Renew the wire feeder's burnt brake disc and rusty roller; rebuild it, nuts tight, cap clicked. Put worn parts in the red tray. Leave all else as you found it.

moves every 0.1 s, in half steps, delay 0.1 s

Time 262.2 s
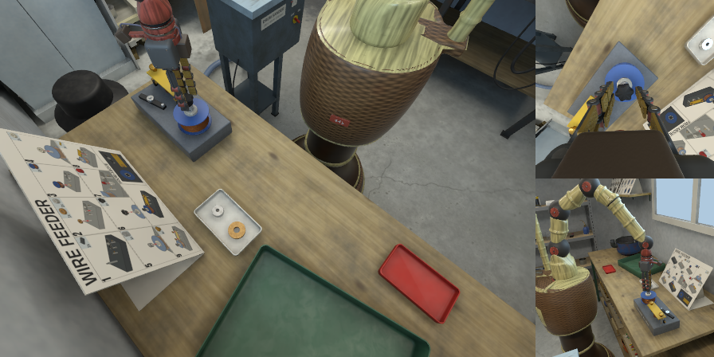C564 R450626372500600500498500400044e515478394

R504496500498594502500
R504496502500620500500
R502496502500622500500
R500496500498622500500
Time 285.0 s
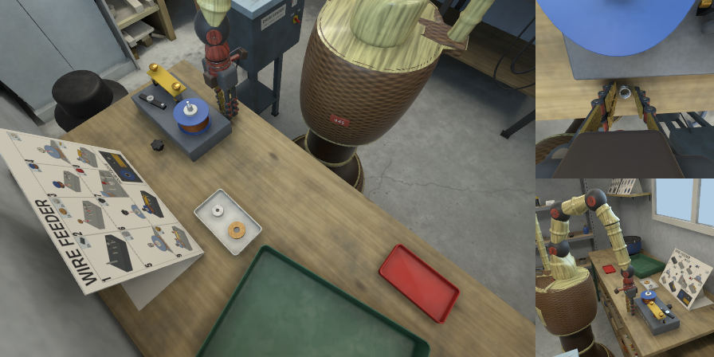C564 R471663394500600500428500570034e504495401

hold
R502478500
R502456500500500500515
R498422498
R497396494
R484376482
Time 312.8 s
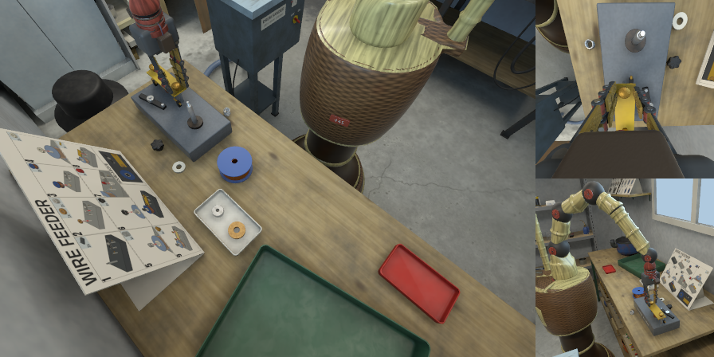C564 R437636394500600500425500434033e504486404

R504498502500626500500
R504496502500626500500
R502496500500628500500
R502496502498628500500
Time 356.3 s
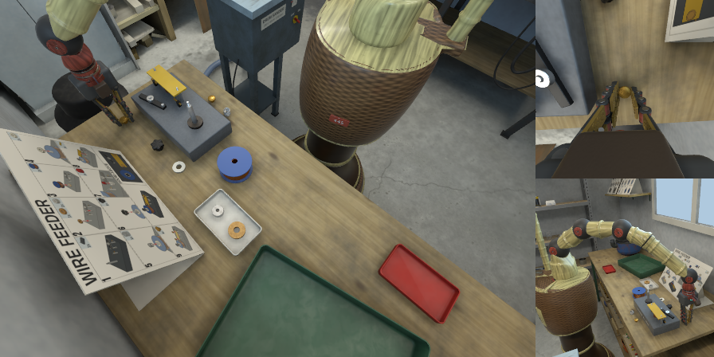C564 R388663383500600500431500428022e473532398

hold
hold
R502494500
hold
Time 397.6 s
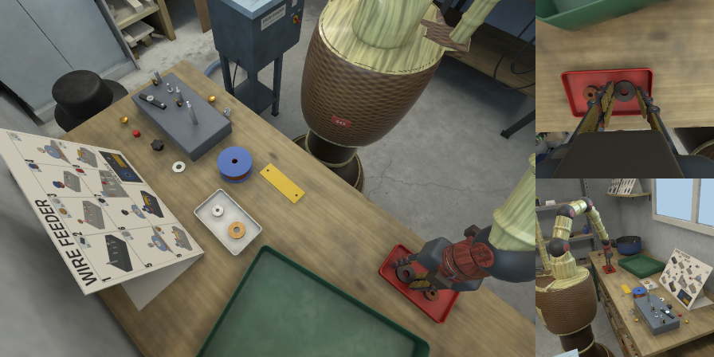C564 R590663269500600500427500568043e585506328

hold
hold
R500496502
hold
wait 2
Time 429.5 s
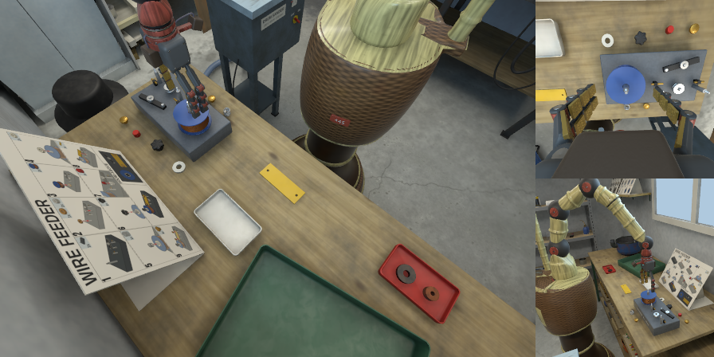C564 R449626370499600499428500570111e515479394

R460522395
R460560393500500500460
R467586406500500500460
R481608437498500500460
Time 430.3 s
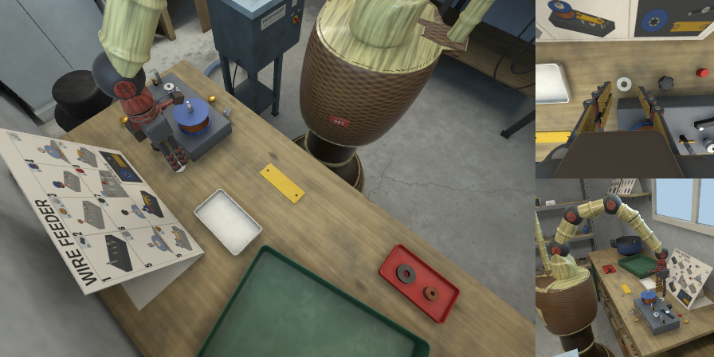C564 R438653342501600501428501570048e499503374

hold
hold
hold
hold
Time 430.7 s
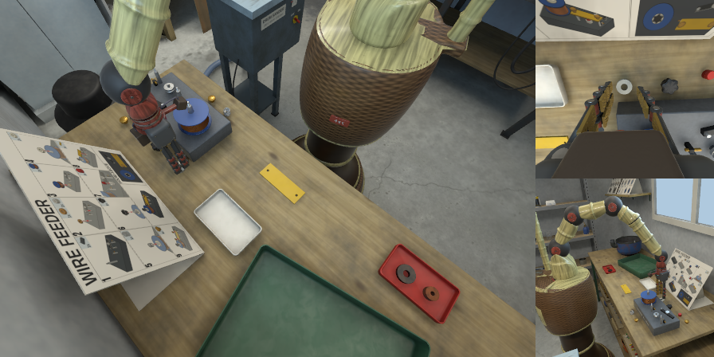C564 R438656342500600500428500570048e497506374

R502512500
R504528500
R504536500
R502532500500498502482
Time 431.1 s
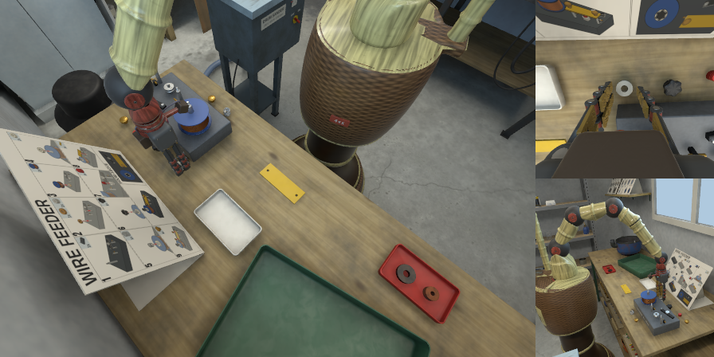C564 R438660342501600500428501570048e496508373

R502518502
hold
hold
hold
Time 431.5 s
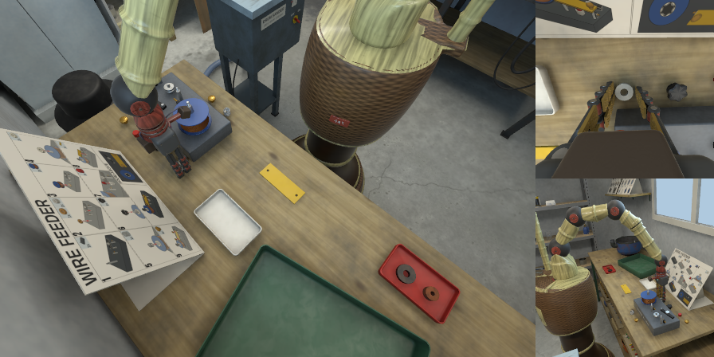C564 R438664342500600500428500569039e495511372

hold
hold
R502496500500500500495
hold
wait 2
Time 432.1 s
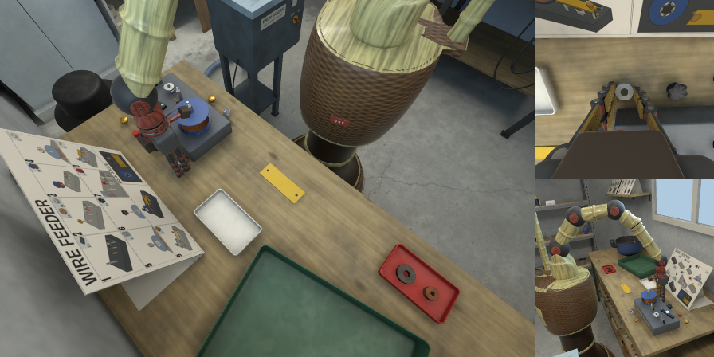C564 R438664342500600500428500569035e495511372

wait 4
R504496500
hold
hold
hold
R502480502
R502460502
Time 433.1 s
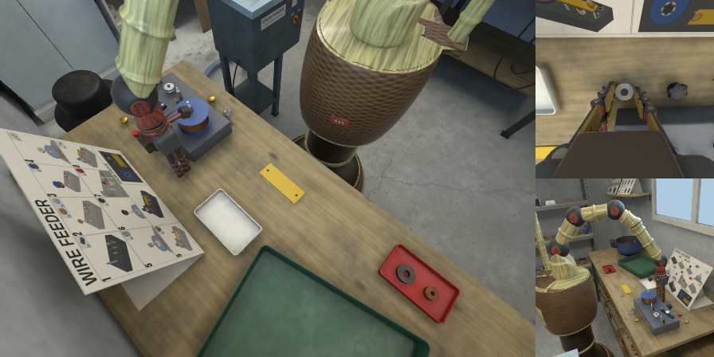C564 R438664342500600500428500569035e495511372

R503430506
R509410513
R513390526
R518382538
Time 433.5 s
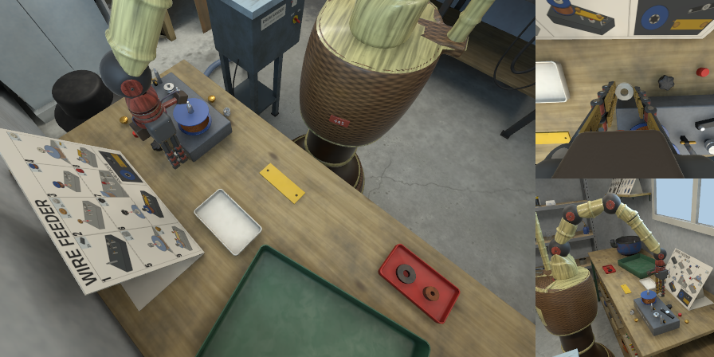C564 R439650344499600499428500569035e499502375

R524384555
R528394570502502498500
R535408583
R536422589
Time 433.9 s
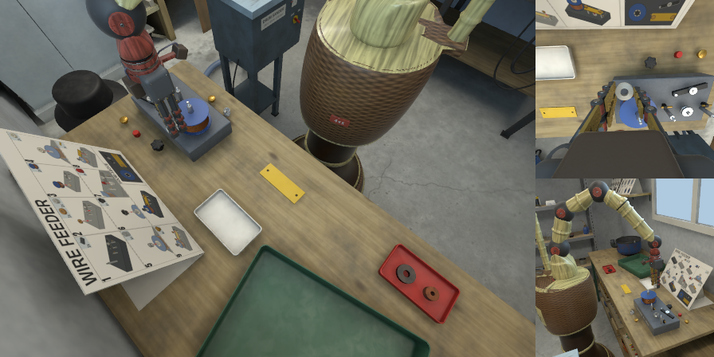C564 R443628355499600499428500570035e510485384

R536452587
R531480576
R522510551
R511524527
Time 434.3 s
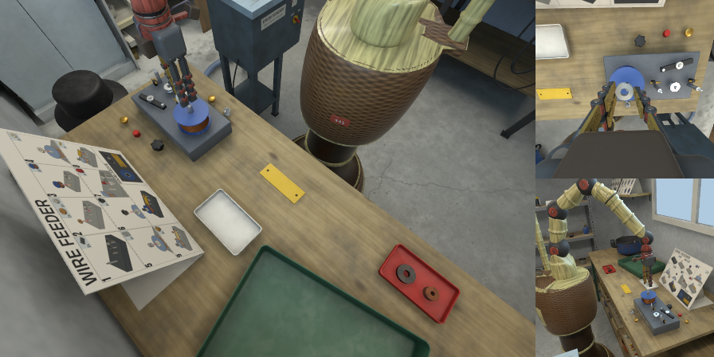C564 R450620371500600499428500570035e519476394

R505522511
hold
hold
R506494503
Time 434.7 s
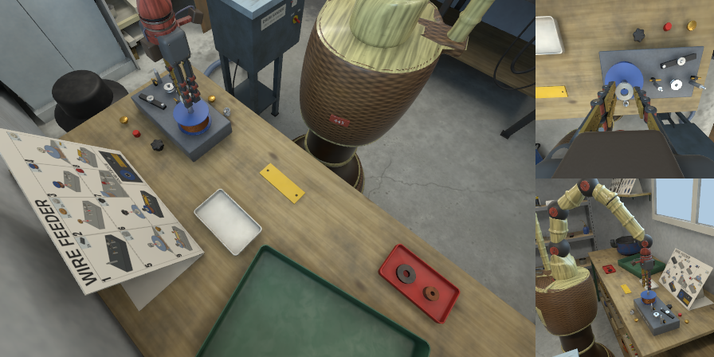C564 R450624373500600500428500570035e517477395

hold
hold
R498506496
R497514494
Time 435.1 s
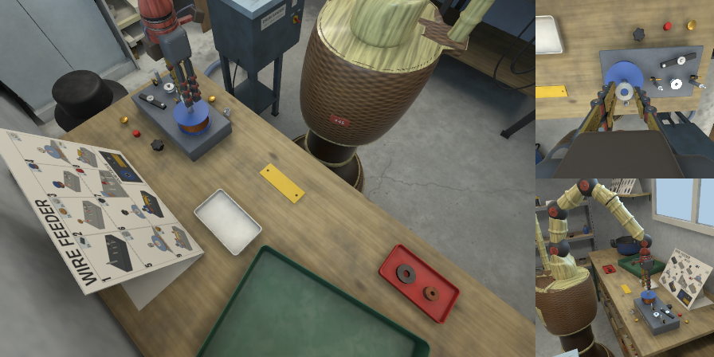C564 R451624373500600500428500570035e517477395

R498524496
R500526500
R502530502
R502530500
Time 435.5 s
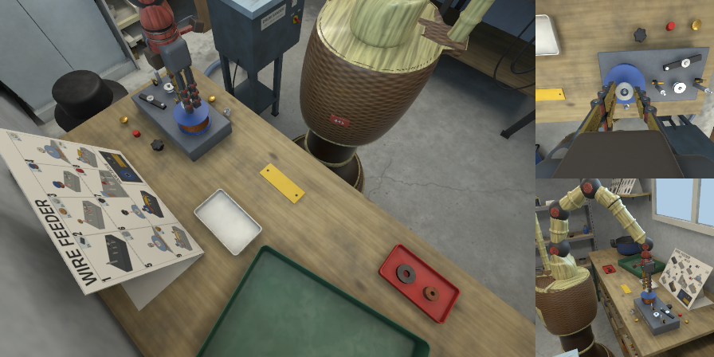C564 R450630372500600500428500570035e514480394

R504530500
R502524500
R504514500
hold
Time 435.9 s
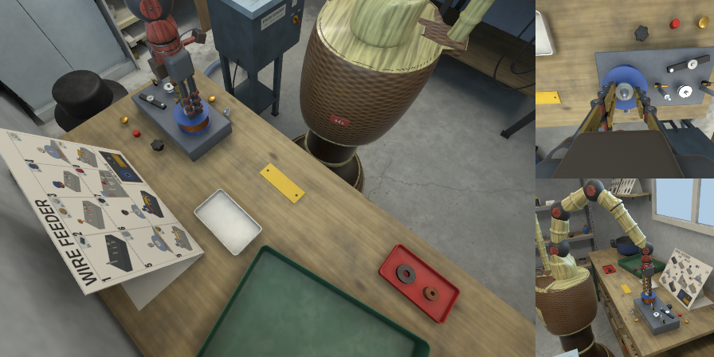C564 R450636372500600500428500570035e511483393

hold
R502500500500500500513
hold
hold
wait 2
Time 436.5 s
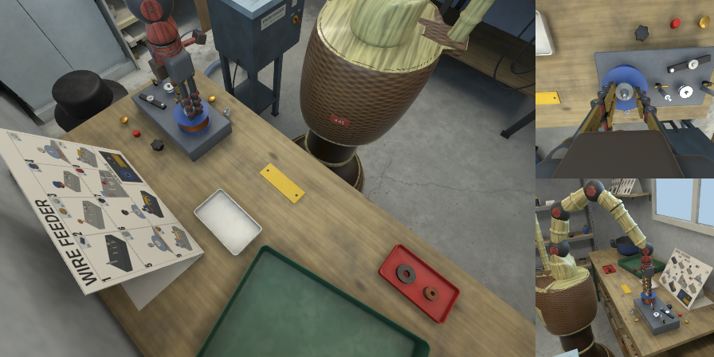C564 R450636372500600500428500570036e511484393

hold
hold
R504496502
hold
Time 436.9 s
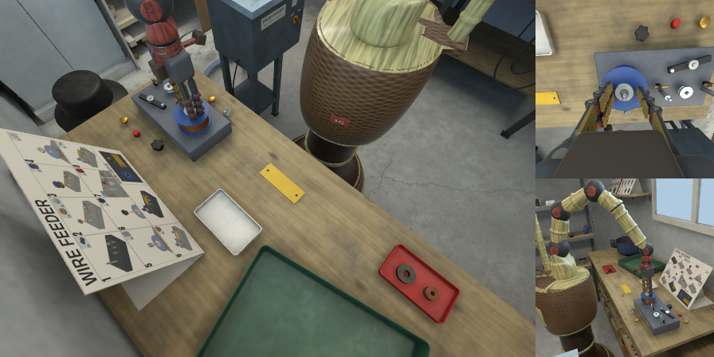C564 R450636372500600500428500570048e511484393

hold
hold
R502478500
R502456500
R502434500
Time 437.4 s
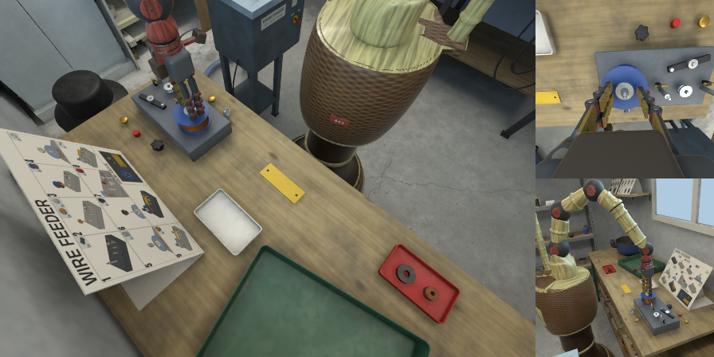C564 R450634372500600500428500570048e511483393

R509432507500500500485
R524446523
R541470543
R565506566
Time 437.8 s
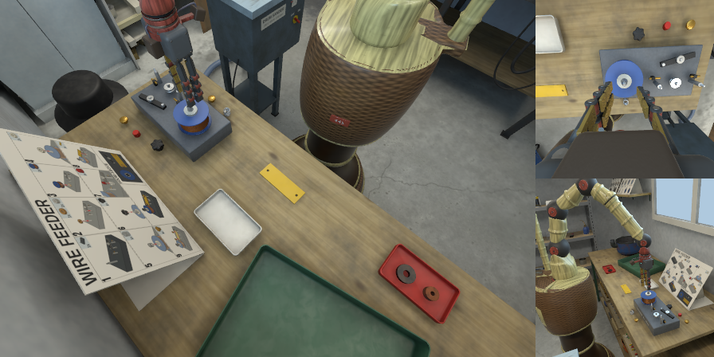C564 R452623375500600500428500570048e518476396

R575536579
R574572577
R559594563
R542608541
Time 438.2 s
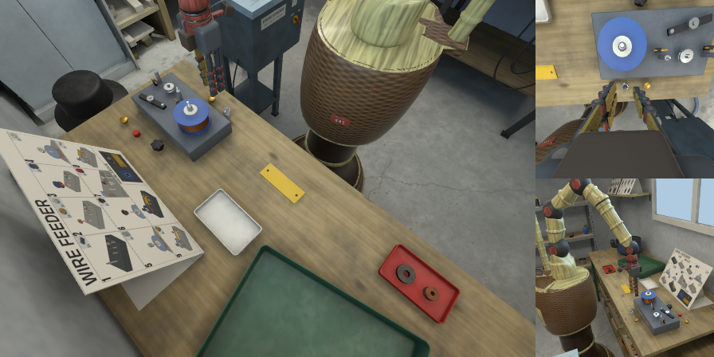C564 R466632390500600500428500570033e523474402

R526606523
R515586512
R509558505
R504526502
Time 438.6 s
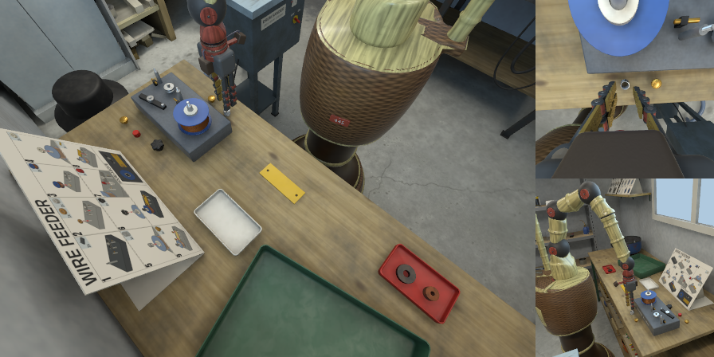C564 R470653394501600500428500570033e512486402

hold
hold
hold
hold
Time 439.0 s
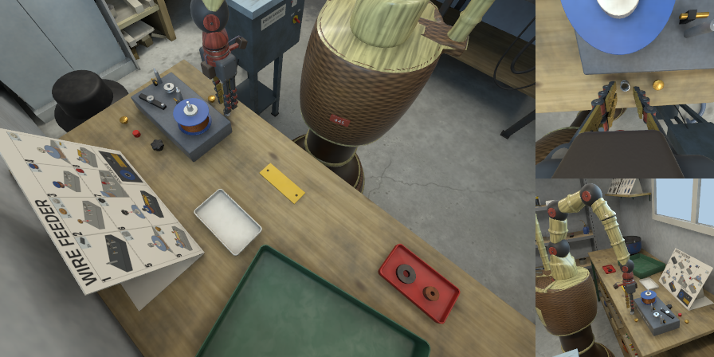C564 R471655394500600500428500570033e510488402

R500512500
R498526500
R500538500
R500536500500498502482
R504524500
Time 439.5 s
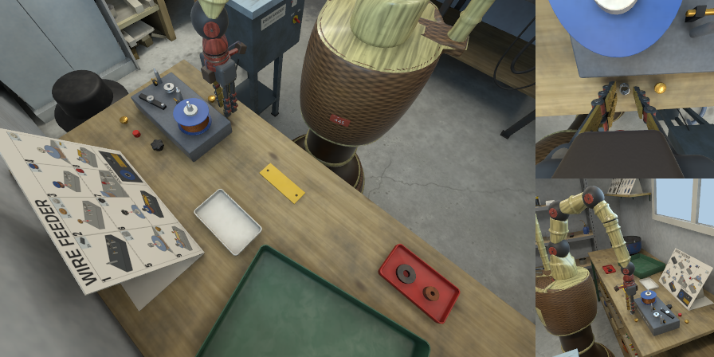C564 R470660394500600500428500570033e506492401

hold
hold
R502496502
hold
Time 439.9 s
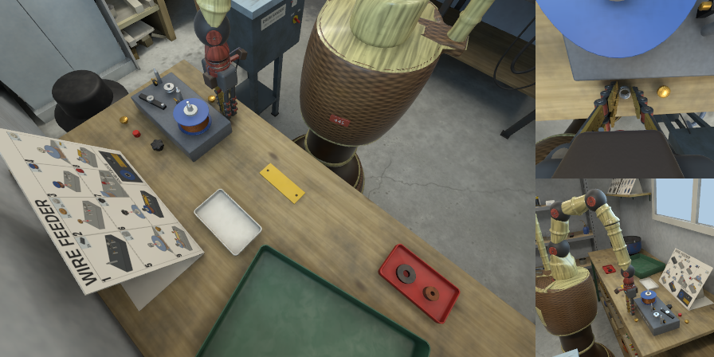C564 R470663394499600500428499569023e505495401

hold
hold
R502498500498500500494
hold
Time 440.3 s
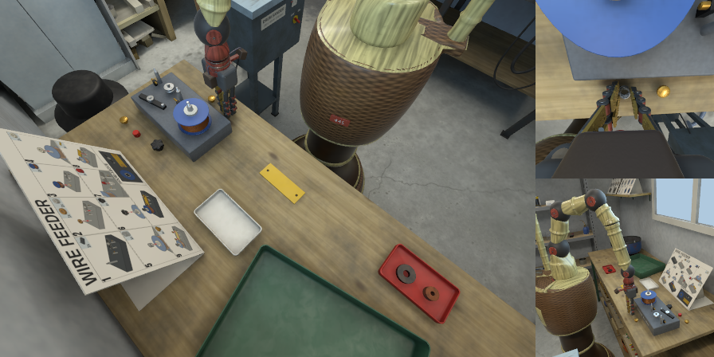C564 R470663394499600500428499569021e505495401

hold
hold
hold
hold
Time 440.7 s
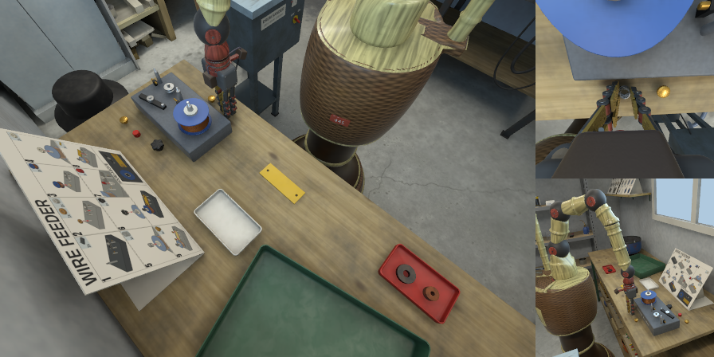C564 R470663394500600500428500569021e504495401

R502478500
R500454500
R494416495
R493392489
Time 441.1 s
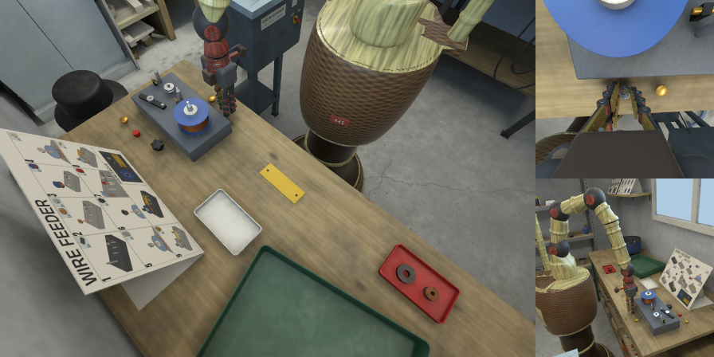C564 R470659394499600499428500569021e507492401

R477372473
R464372460
R448378444
R439394435
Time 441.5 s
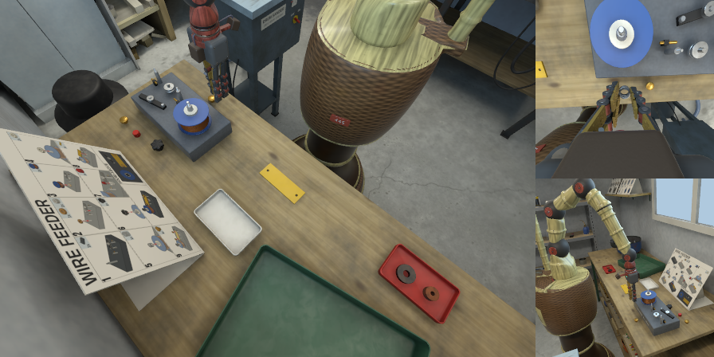C564 R466636389499600499428499569021e519477402

R435422432500502498500
R441456435
R459494453
R477518473
